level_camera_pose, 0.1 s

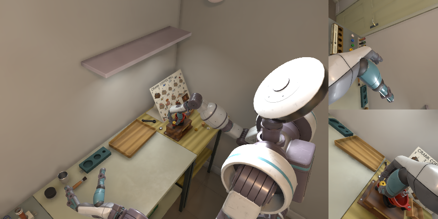R 118 1058 1170, -3 100 1, -88 -3 47, 15, tips 22 38 153, 34 74 155, 9 74 154. L -266 749 476, -40 -11 91, 87 -36 34, 119, tips 21 14 152, 30 -130 154, 6 -130 154. Base. Camera 2001, 3 63 78, 100 -4 0
R529765543497600501412497547015t500500500i500500500m500500500 L434687369460489591587464534119t500500500i500500500m500500500 B500500500

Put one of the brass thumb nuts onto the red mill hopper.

R529766543497600501412497547001t499508498i499495499m499497499
